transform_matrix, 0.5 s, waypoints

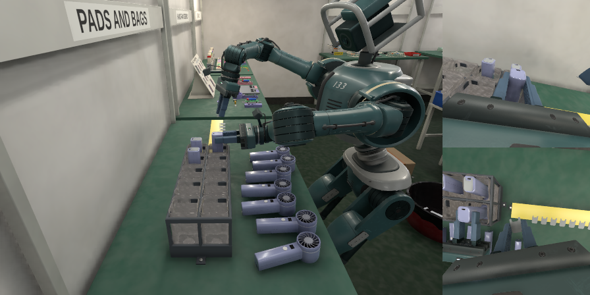R 504 -45 1023, 26 8 -96, 32 -95 1, 22. L 511 83 976, 100 0 -7, 0 -100 0, 29. Base. Camera 483 903 1351, 2 -89 -45, -100 -1 -2
right matrix: 0.911 0.320 0.261 0.504 0.310 -0.947 0.082 -0.045 0.273 0.006 -0.962 1.023; gripper: 0.022
left matrix: 0.068 0.000 0.998 0.511 0.003 -1.000 0.000 0.083 0.998 0.003 -0.068 0.976; gripper: 0.029
base: 0.000 0.000 0.000

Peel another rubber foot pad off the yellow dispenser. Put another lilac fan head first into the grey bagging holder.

right matrix: 0.952 0.052 0.300 0.514 0.050 -0.999 0.014 0.064 0.301 0.001 -0.954 1.020; gripper: 0.016
left matrix: 0.078 0.001 0.997 0.510 0.001 -1.000 0.001 0.084 0.997 0.001 -0.078 0.956; gripper: 0.020
